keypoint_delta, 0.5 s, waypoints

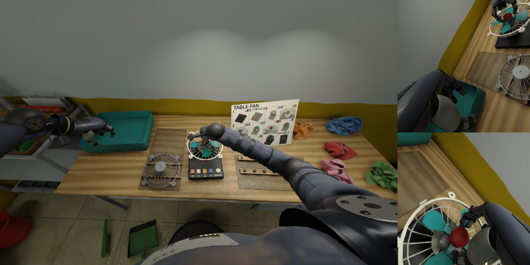R 35 602 434, 3 100 -1, -24 2 97, 53, tips 15 13 124, 24 80 125, 6 81 125, -10 41 66, -22 39 59. L -392 447 332, -7 100 5, -58 0 -82, 26, tips 15 -19 124, 15 -76 125, 6 -44 74, -10 -40 66, -21 -39 60. Camera 751, 0 77 64, 100 0 0

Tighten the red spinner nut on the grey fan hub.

R501500497552499550441499460t500500500i500500500m500500500r500500499l500500500 L499500500498501496503501504t500500500i500500500m500500500r500500500l500500500
